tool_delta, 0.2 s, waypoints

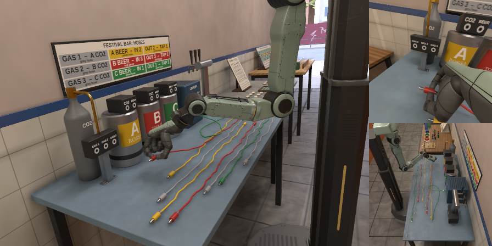R -154 422 884, -26 90 -35, -83 -2 56, 2, tips 22 41 127, 24 69 130, 8 54 75, -14 52 67. Base. Camera 1309, -3 31 95, 100 9 0

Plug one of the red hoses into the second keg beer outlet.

R509500482500500500498t501509496i501491496m500500500r500500500 B500500500
